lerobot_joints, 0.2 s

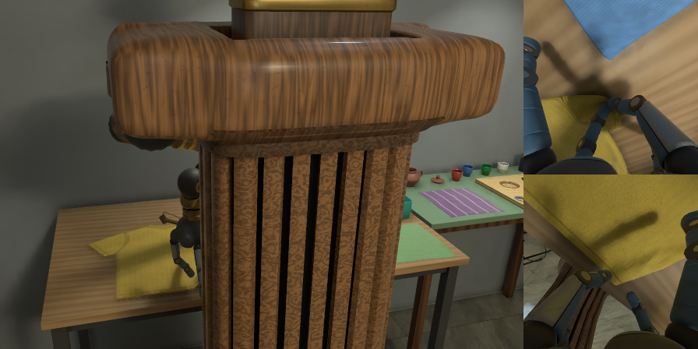R joints 3 83 -122 113 -111 65 27, 394 116 54, 0 0 -100, 0 -100 0, 50, tips 0 -10 179, 140 0 160, 0 60 179, -140 0 160. L joints 9 75 -108 71 -100 69 -14, 708 -62 37, 0 0 -100, 17 -99 0, 0, tips 0 7 177, 140 0 161, 0 -13 180, -140 0 161. Torso joints 410. Base. Camera -889 321 872, 89 -28 -37, -29 -96 3
{"right_j1.pos": 2.7, "right_j2.pos": 82.8, "right_j3.pos": -121.8, "right_j4.pos": 113.0, "right_j5.pos": -110.8, "right_j6.pos": 64.6, "right_j7.pos": 27.4, "right_grip.pos": 26, "right_thumb_x.pos": 0.0, "right_thumb_y.pos": -10.3, "right_thumb_z.pos": 179.1, "right_index_x.pos": 140.3, "right_index_y.pos": 0.0, "right_index_z.pos": 160.5, "right_middle_x.pos": -0.1, "right_middle_y.pos": 59.6, "right_middle_z.pos": 178.9, "right_ring_x.pos": -140.4, "right_ring_y.pos": 0.1, "right_ring_z.pos": 160.4, "left_j1.pos": 9.2, "left_j2.pos": 74.8, "left_j3.pos": -107.5, "left_j4.pos": 71.0, "left_j5.pos": -99.8, "left_j6.pos": 68.8, "left_j7.pos": -14.2, "left_grip.pos": 0, "left_thumb_x.pos": 0.0, "left_thumb_y.pos": 6.9, "left_thumb_z.pos": 177.1, "left_index_x.pos": 140.3, "left_index_y.pos": -0.1, "left_index_z.pos": 160.7, "left_middle_x.pos": 0.4, "left_middle_y.pos": -13.1, "left_middle_z.pos": 180.4, "left_ring_x.pos": -140.0, "left_ring_y.pos": 0.0, "left_ring_z.pos": 160.5, "t1.pos": 410.4, "forward.pos": 0.0, "left.pos": 0.0, "turn_left.pos": 0.0}

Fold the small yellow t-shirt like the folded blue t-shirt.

{"right_j1.pos": 2.7, "right_j2.pos": 82.7, "right_j3.pos": -121.9, "right_j4.pos": 113.0, "right_j5.pos": -111.0, "right_j6.pos": 64.5, "right_j7.pos": 27.4, "right_grip.pos": 26, "right_thumb_x.pos": 0.0, "right_thumb_y.pos": -10.2, "right_thumb_z.pos": 179.0, "right_index_x.pos": 140.2, "right_index_y.pos": 0.0, "right_index_z.pos": 161.1, "right_middle_x.pos": -0.1, "right_middle_y.pos": 60.1, "right_middle_z.pos": 179.0, "right_ring_x.pos": -140.3, "right_ring_y.pos": 0.1, "right_ring_z.pos": 160.5, "left_j1.pos": 9.2, "left_j2.pos": 74.8, "left_j3.pos": -107.5, "left_j4.pos": 71.0, "left_j5.pos": -99.8, "left_j6.pos": 68.8, "left_j7.pos": -14.2, "left_grip.pos": 0, "left_thumb_x.pos": 0.0, "left_thumb_y.pos": 3.5, "left_thumb_z.pos": 175.2, "left_index_x.pos": 139.7, "left_index_y.pos": -0.1, "left_index_z.pos": 161.0, "left_middle_x.pos": 0.1, "left_middle_y.pos": -9.7, "left_middle_z.pos": 178.9, "left_ring_x.pos": -140.2, "left_ring_y.pos": 0.0, "left_ring_z.pos": 160.2, "t1.pos": 410.3, "forward.pos": 0.0, "left.pos": 0.1, "turn_left.pos": 0.0}
